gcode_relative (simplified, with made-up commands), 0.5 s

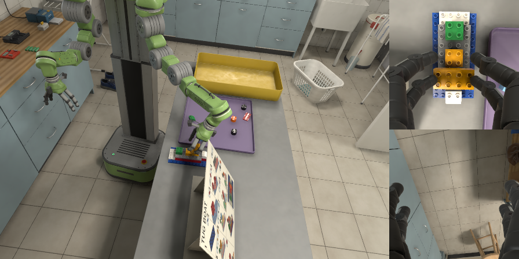R 427 -166 107, 0 0 -100, 0 100 0, 126, tips 18 -74 147, 18 74 147, -18 74 147, -18 -74 147. L 485 548 98, 5 -37 -93, -99 -14 0, 41, tips 18 28 147, 18 -29 146, -18 -32 147, -18 32 147. Base. Camera 1300 673 1044, -69 -11 -71, -24 97 8

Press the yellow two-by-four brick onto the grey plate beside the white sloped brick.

T2 G91 G1 X0.1 Y-0.1 Z-0.6 A0.0 B0.2 C0.1 S41.3
T2 M100 (middle) 0.0 4.0 -2.0
T2 M100 (ring) 0.0 -4.0 -2.0
